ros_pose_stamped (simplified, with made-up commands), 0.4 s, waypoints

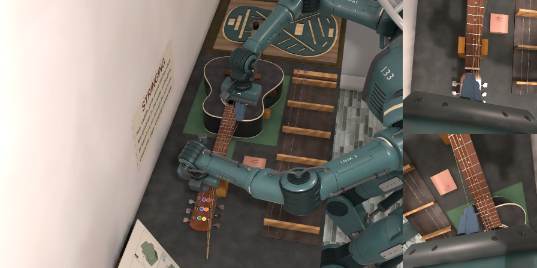R 505 -57 831, 1 3 -100, 98 -18 1, 0. L 550 225 812, -4 -38 -93, -99 16 -2, 0. Base. Camera 284 1339 2086, 17 -71 -69, -98 -22 -2
right_pose: {position: {x: 0.5046, y: -0.0567, z: 0.8312}, orientation: {x: -0.768, y: -0.641, z: -0.013, w: 0.006}}
right_gripper: {position: 0.0000}
left_pose: {position: {x: 0.5505, y: 0.2255, z: 0.8120}, orientation: {x: 0.635, y: -0.748, z: 0.132, w: 0.141}}
left_gripper: {position: 0.0000}
base: {forward: 0.0000, left: 0.0000, turn_left: 0.000}

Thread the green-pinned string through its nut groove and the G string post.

right_pose: {position: {x: 0.5052, y: -0.0517, z: 0.8311}, orientation: {x: -0.768, y: -0.641, z: -0.012, w: 0.006}}
right_gripper: {position: 0.0003}
left_pose: {position: {x: 0.5515, y: 0.2300, z: 0.8098}, orientation: {x: 0.635, y: -0.748, z: 0.132, w: 0.142}}
